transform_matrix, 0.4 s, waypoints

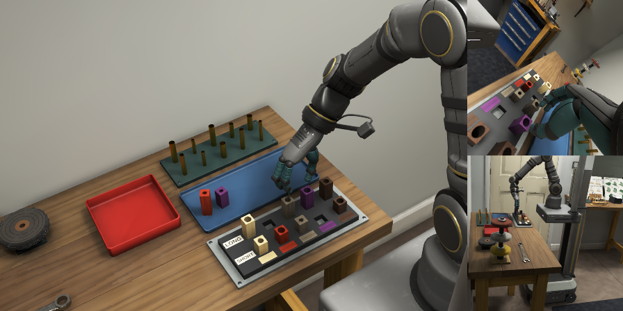R 388 75 907, 1 2 -100, 1 100 2, 34, tips 13 16 104, 20 62 105, 6 62 105. Base. Camera -251 511 1673, 67 -33 -67, -50 -86 -8
matrix: -1.000 0.007 0.014 0.388 0.008 1.000 0.017 0.075 -0.014 0.017 -1.000 0.907; gripper: 0.034; thumb: 0.013 0.016 0.104; index: 0.020 0.062 0.105; middle: 0.006 0.062 0.105
base: 0.000 0.000 0.000

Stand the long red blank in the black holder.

matrix: -0.874 0.485 -0.002 0.480 0.485 0.874 0.002 0.213 0.003 0.000 -1.000 0.913; middle: 0.006 0.063 0.105
